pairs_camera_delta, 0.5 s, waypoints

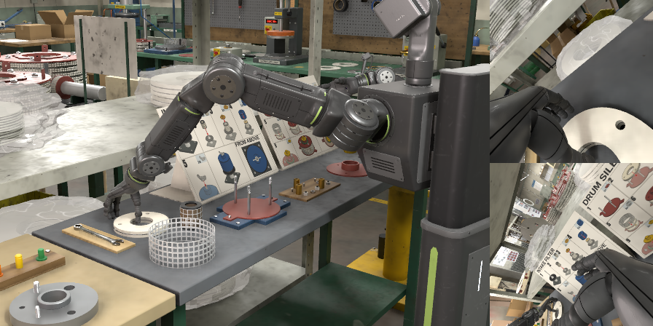R 243 -235 1908, -69 12 -71, -68 22 70, 81, tips 13 -10 103, 18 89 104, 3 90 105, -11 90 102, -24 88 86. L -311 140 1641, 0 96 28, 86 14 -48, 63, tips 13 -2 104, 17 -77 106, 3 -77 105, -10 -77 103, -24 -78 91. Base. Camera 614, 1 -96 -28

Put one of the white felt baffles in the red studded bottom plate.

R: position x=+1 y=+0 z=+0 rotation rx=+0.0 ry=+0.0 rz=+0.1 | L: position x=+0 y=+4 z=+1 rotation rx=-0.1 ry=-0.1 rz=-0.2 grip=-6 thumb thumb_x=+0 thumb_y=-4 thumb_z=+0 index index_x=+0 index_y=+2 index_z=+0 middle middle_x=+0 middle_y=+4 middle_z=+0 ring ring_x=+0 ring_y=+3 ring_z=+0 little little_x=+0 little_y=+7 little_z=+1 | base forward=-1 left=-1 turn_left=+0.0
